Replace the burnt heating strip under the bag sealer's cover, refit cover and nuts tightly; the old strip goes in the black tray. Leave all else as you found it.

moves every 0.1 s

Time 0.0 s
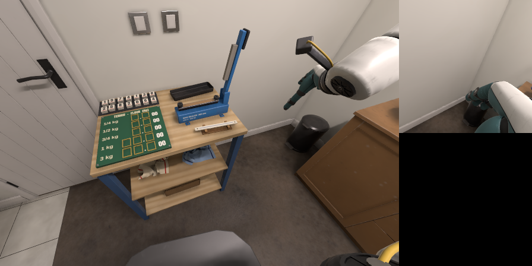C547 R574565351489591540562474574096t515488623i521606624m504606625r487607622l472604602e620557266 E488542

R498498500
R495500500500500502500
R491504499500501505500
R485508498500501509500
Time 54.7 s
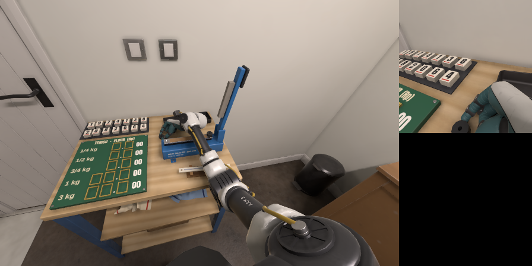C542 R456636393437571468455500589015t515526624i515566625m506545563r490543556l478542551e526615312 E465537

R500483498t500485500i500516500m500499505r500499502l500499501
R500481498501501497500t500487500i500513500m500500506r500498506l501498505
R500482499501502494500t500491500m500500506r500498505l500498504
R500479499502503490500m500500506r500498504l501498506
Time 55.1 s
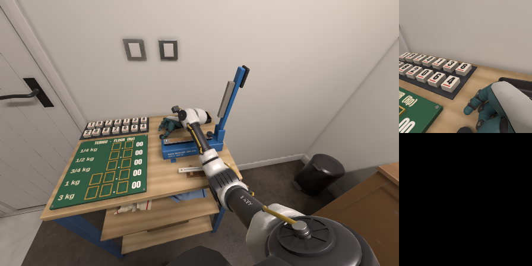C542 R456631392438572469456501590034t515513624i515580625m506544568r490541559l478540554e525614312 E465537

R502476499502504488500m500499505r500499505
R504474498502505486500l501500504
R507475499502506485500m500500502r500501503l500500502
R511478499502506485500r500500502
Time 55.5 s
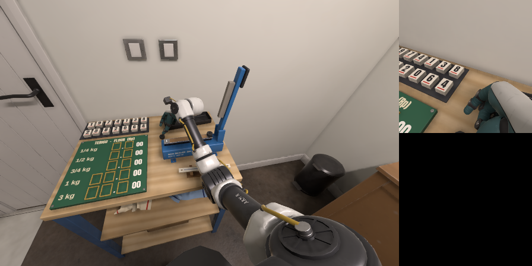C542 R458622393451584475463506593036t515512624i515581625m506543573r490540565l479539559e519612313 E465537

R515481499502505486500
R520485499502505485500
R523487499503506483500
R525491497503506482500
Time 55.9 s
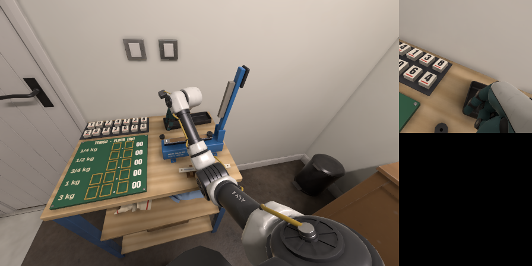C542 R466616393468593481472510596036t515512624i515581625m506544574r490540566l478539559e514609314 E465537

R526494496503506482500
R527496495503506482500
R527497494502507481500
R527497493502507481500
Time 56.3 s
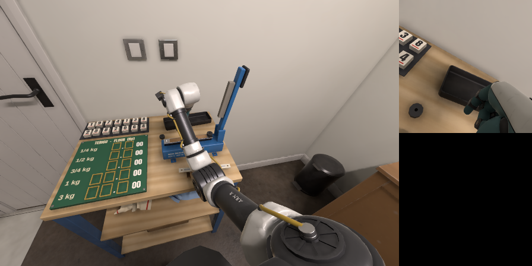C542 R477615393487598487482511598036t515512624i515581625m506544574r490540566l478539559e511609313 E465537

R527497492502507481500
R527497491503507481500
R526497490503507482500
R526497489502506482500
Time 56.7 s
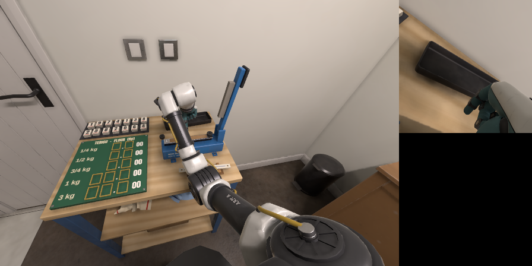C542 R490615390513599490496510599036t515512624i515581625m506544574r490540566l478539559e509610310 E465537

R525496489502506482500
R525495488502507481500
R524494487502507481500
R524492486502507481500
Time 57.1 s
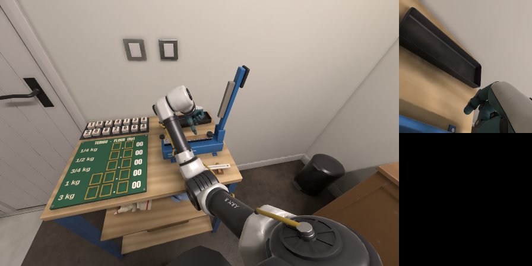C542 R499613386534594491506508600036t515512624i515581625m506544574r490540566l478539559e507612308 E465537

R523491486502507482500
R520491486502506484500
R517492488501505486500
R512493490501504489500
